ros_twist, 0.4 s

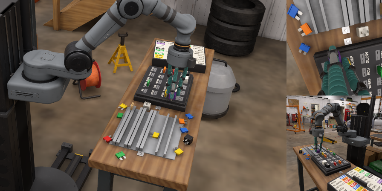R 606 48 82, -1 -10 -100, -93 -35 5, 33. Base. Camera 499 -1274 927, -1 83 -55, 99 8 11

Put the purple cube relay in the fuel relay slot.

twist: {linear: {x: 0.081, y: 0.211, z: 0.029}, angular: {x: 0.00, y: 0.00, z: 0.00}}
gripper: {position: 0.024}
cmd_vel: {linear: {x: 0.000, y: 0.000}, angular: {z: 0.000}}
